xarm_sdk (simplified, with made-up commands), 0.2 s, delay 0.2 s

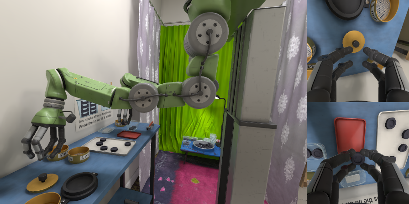R 491 -65 85, 0 17 -99, -2 99 17, 9, tips 19 -12 146, 18 13 146, -18 13 146, -18 -13 146. L 554 377 94, -1 33 -95, -3 94 33, 21, tips 18 19 146, 18 -19 146, -18 -19 146, -18 19 146. Base. Camera 99 698 338, 27 -95 -15, -96 -28 3
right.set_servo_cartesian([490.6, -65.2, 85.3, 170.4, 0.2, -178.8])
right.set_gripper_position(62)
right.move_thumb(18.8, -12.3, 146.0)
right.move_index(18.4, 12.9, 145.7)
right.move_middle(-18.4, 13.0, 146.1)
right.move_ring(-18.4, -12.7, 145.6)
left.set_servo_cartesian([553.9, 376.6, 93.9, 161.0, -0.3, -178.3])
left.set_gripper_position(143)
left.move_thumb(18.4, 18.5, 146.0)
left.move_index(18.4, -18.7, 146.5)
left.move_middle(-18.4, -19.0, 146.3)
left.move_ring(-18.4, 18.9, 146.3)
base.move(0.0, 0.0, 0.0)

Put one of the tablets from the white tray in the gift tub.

right.set_servo_cartesian([493.3, -156.4, 85.7, 164.1, -0.1, -178.8])
right.set_gripper_position(0)
right.move_thumb(18.4, -8.8, 145.5)
right.move_index(18.4, 8.4, 143.9)
right.move_middle(-18.4, 7.9, 144.5)
right.move_ring(-18.4, -7.6, 144.2)
left.set_servo_cartesian([553.7, 376.7, 93.4, 160.9, -0.3, -178.3])
left.move_thumb(18.4, 17.8, 146.0)
left.move_index(18.4, -18.8, 146.4)
left.move_middle(-18.4, -19.1, 146.3)
left.move_ring(-18.4, 19.0, 146.3)
